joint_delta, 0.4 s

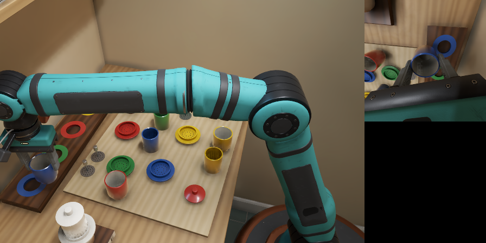R joints -33 18 75 0 88 89, 711 424 124, -1 -1 -100, 83 56 -1, 57. Camera 125 653 768, 41 -60 -69, -83 -56 0

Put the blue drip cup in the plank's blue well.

R507562442500490535494
